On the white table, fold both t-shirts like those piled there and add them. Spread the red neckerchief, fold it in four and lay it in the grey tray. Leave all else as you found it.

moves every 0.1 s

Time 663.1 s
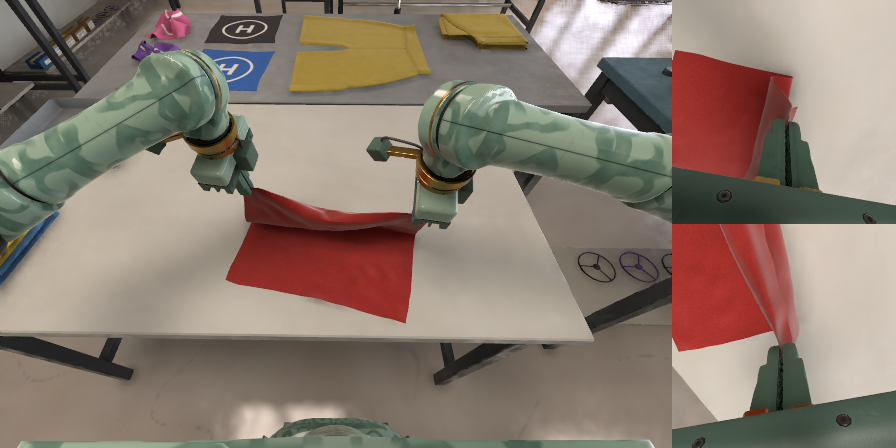C555 R533599321504598520517480596002e600554291 L458598337504598521516479596002e397562288 E500554

hold
hold
hold
hold
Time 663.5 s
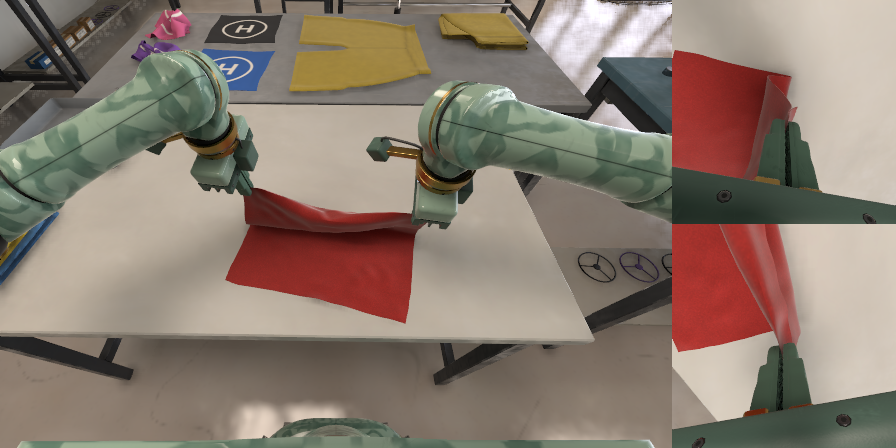C555 R533599321504598520517480596002e600554291 L458599337504598521516479596002e397562288 E500554

hold
hold
hold
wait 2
R499501495501500500500 L498501495501500500500
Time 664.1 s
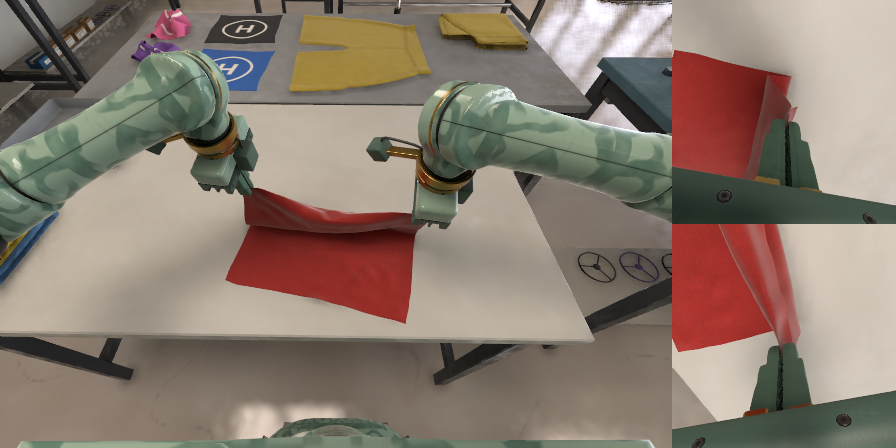C555 R533599321504598520517480596002e600554291 L458599337504598521516479596002e397562288 E500554

R498503490502500500500 L497504491502501500500
R497505486503501499500 L495506489503501499500
R497506486503501499500 L495506488503501499500
R497507486503501499500 L495507488503501500500
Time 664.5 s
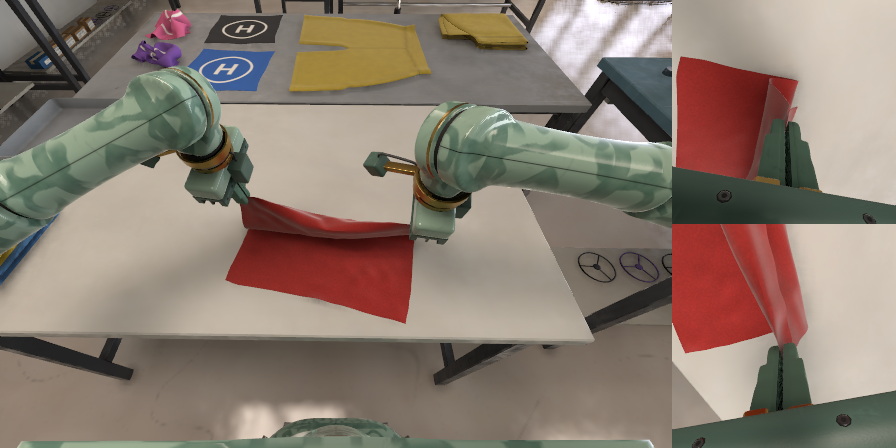C555 R532601317505597524518476595002e601555291 L457601333505597524517475595002e393564284 E500554

R497508486503501500500 L495508487503501500500
R497509485504500500500 L496509487504501499500
R497509485504500499500 L496510487504501499500
R497510486504501499500 L496511488504500500500
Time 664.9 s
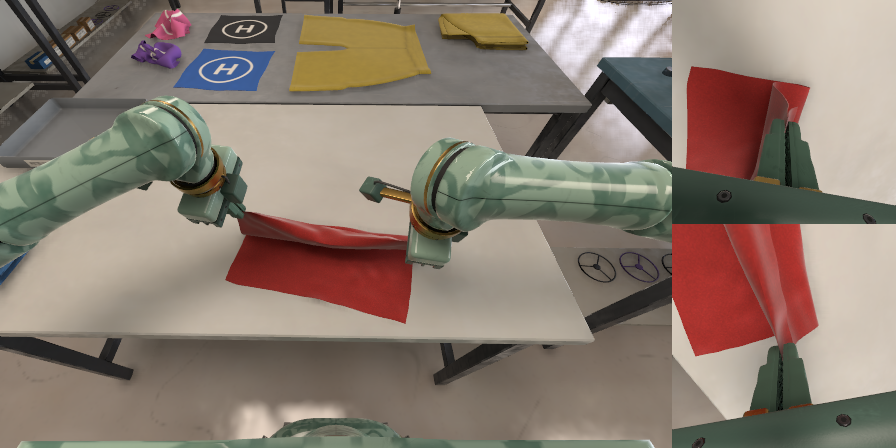C555 R531605311505596529518471594002e600557290 L455605328506595529518470594002e389568279 E500554

R497511487503501499500 L496512488503500500500
R497513487503500499500 L497513488503500499500
R497514486504500499500 L497514488504500499500
R497514487504500499500 L497515489504500499500
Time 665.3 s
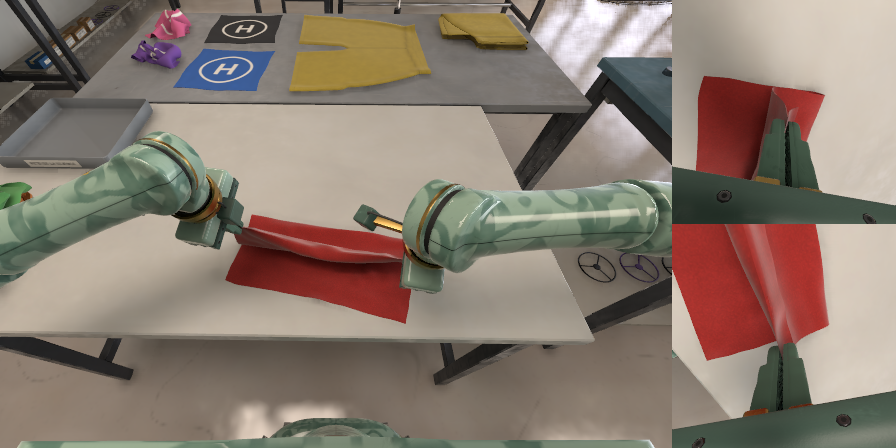C555 R530610305507594533518466592002e598561290 L453610323507594534518465592002e386571273 E500554

R498515489504500500500 L497515490503500499500
R498515490503500500500 L498515491503500500500
R498515490503500499500e495516495 L498515492503500500500
R498515492503500499500 L498515493503500499500
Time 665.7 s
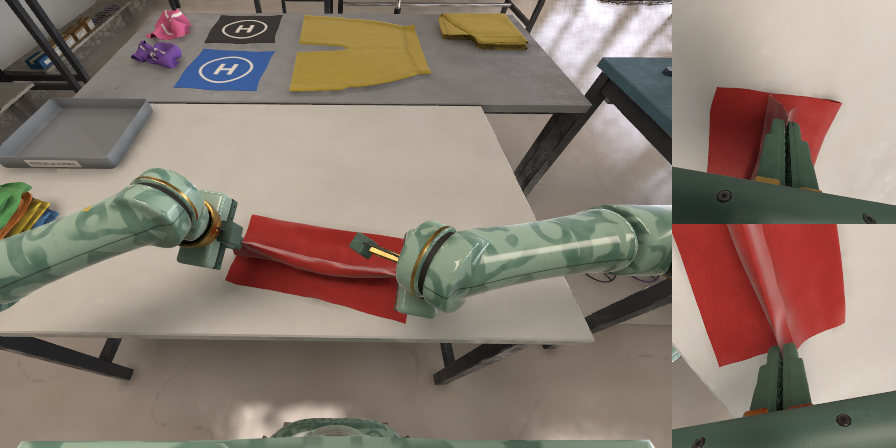C555 R529617301508592538518461590002e596567288 L452617319507592538518461590002e383575267 E500554

R498515493503500500500 L498514494503500499500
R498514494503500500500 L498514494503500500500
R499514494 L499513495503500500500
R499513495502500499500 L499513495
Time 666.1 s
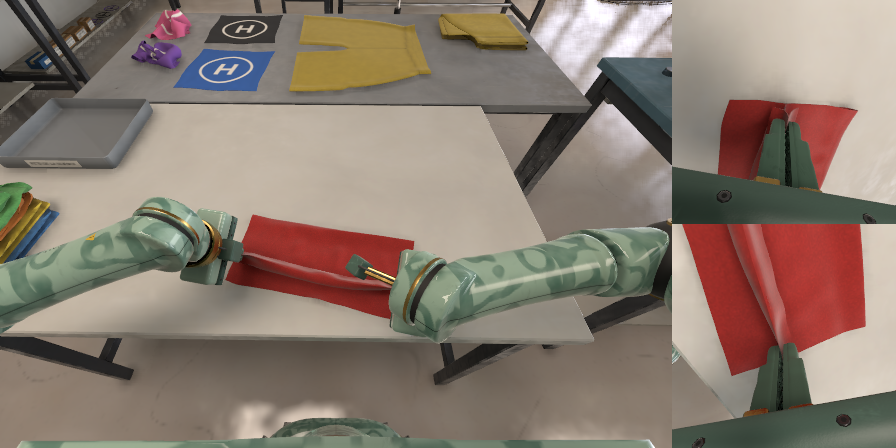C555 R528623298508591541518458589002e595572286 L452623317508591542518458589002e382577263 E500554

R499512496502500499500 L499511496502500500500
R499507498 L499507498
hold
hold
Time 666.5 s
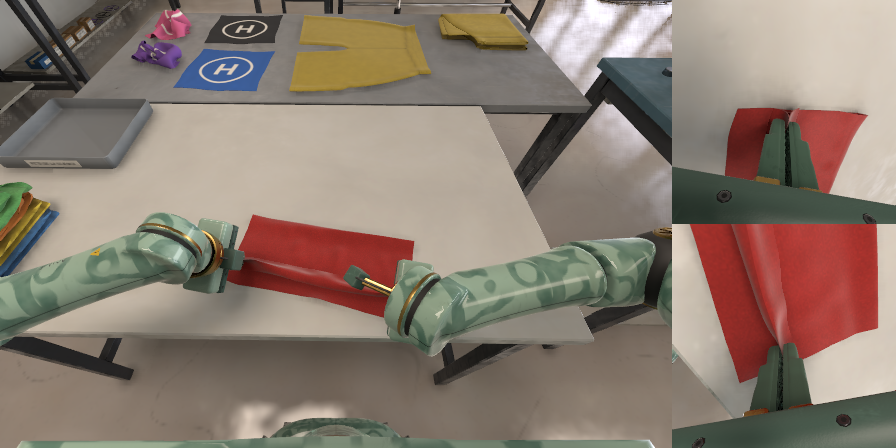C555 R528627297509590543517456588002e594575285 L451626316508590543518456588002e382579261 E500554

hold
R501495501 L501495502499500500500
R501491503499500501500 L501490504498500500500
R501489505498500501500 L502488505498500500500
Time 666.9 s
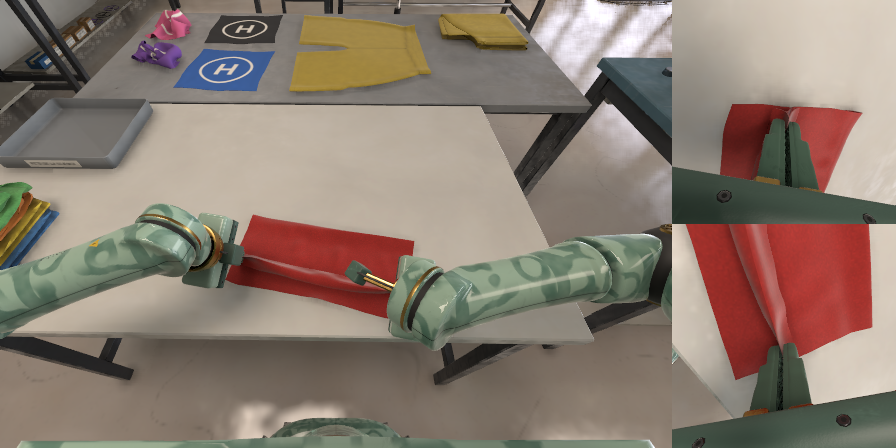C555 R528625298508590542518457589002e595574286 L452624317508590542518457589002e382578262 E500554

R501489505498500501500 L502488506498500500500
R501489505498500500500 L501489506497500500500
R502489506498500500500 L501488507
R502489507497500500500 L502488507498500500500
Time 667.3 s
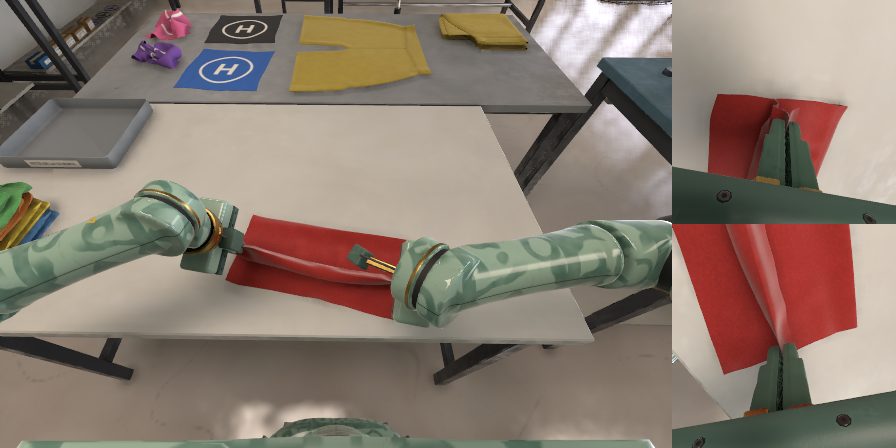C555 R529620300508592539518460590002e596570287 L452620319508592539518460590002e383576266 E500554

R502489507497500501500 L502489508497500501500
R501489507498500501500 L502489508497500501500
R501489508498500501500 L502489508497500501500
R502489508498500500500 L502489509497500500500
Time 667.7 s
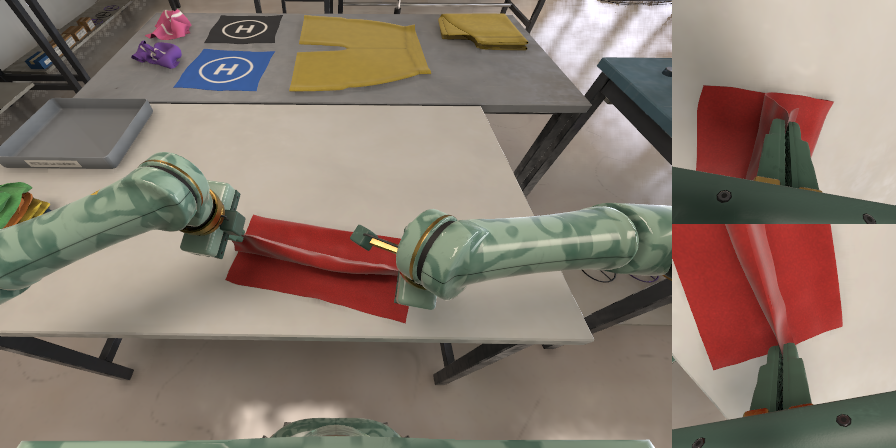C555 R529615304506593535518464592002e598566288 L453614323507594534518465592002e386574271 E500554

R503490509497500500500 L503489510497501500500
R502490509497500501500 L502490510
R502490510497500501500 L502490511498500501500
R502489511497500500500 L503489512497500501500
